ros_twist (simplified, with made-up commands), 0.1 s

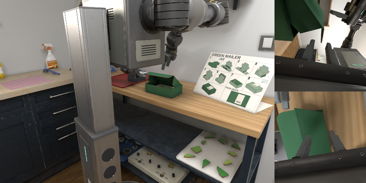R 492 164 187, 13 46 -88, 96 17 24, 49. L 386 271 139, 2 -100 -3, -16 -3 99, 30. Base. Camera -388 -677 429, 57 75 -33, 79 -61 -3

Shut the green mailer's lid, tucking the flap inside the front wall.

right_twist: {linear: {x: -0.005, y: -0.006, z: -0.003}, angular: {x: 0.00, y: 0.00, z: 0.00}}
right_gripper: {position: 0.052}
left_twist: {linear: {x: 0.011, y: 0.001, z: 0.002}, angular: {x: 0.17, y: -0.08, z: 0.00}}
left_gripper: {position: 0.033}
cmd_vel: {linear: {x: 0.000, y: 0.000}, angular: {z: 0.00}}
